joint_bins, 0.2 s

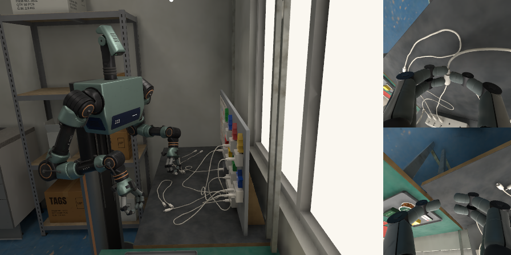R joints -30 13 138 8 -85 -80, 334 -262 93, 38 0 -93, 0 100 0, 22, tips 0 -20 130, 12 19 130, -12 19 131. L joints -35 19 133 36 -81 -85, 268 187 59, 17 -39 -91, 16 92 -37, 4, tips 0 13 130, 12 -7 131, -12 -10 132. Torso joints 762. Base. Camera 993 -1097 740, -41 87 -27, 91 41 -3

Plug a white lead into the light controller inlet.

128 128 128 128 128 128 45 128 128 128 128 128 128 128 128 128 146 92 116 109 124 133 0 128 128 128 128 128 128 128 128 128 128 128 128 128
